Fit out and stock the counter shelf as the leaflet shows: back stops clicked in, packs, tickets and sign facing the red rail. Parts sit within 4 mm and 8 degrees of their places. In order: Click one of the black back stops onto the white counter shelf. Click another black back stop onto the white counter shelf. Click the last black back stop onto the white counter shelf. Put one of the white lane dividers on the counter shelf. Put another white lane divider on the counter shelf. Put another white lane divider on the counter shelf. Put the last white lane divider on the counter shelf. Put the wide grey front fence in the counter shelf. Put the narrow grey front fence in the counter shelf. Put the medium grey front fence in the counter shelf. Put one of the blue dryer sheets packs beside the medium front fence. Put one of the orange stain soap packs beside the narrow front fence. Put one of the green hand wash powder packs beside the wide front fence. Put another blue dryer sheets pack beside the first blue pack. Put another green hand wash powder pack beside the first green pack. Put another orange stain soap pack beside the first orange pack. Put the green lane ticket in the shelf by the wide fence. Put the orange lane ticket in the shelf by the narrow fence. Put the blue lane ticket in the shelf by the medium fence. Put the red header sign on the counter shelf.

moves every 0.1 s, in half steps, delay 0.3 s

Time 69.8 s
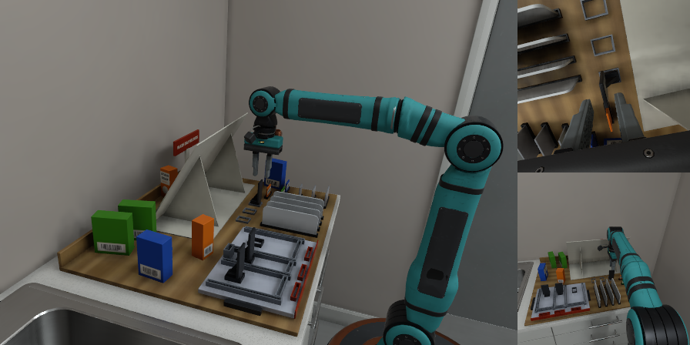C521 R508605528500600500404500529028

R500516500
R500532500
R502542499
R501542498
R503536497
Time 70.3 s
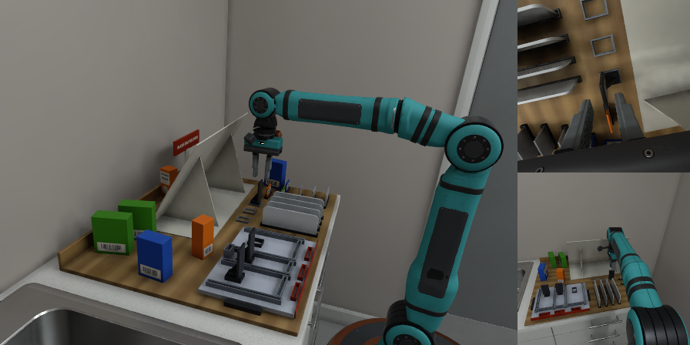C521 R507608528500600500404500529028

R502524499
R502516499
hold
hold
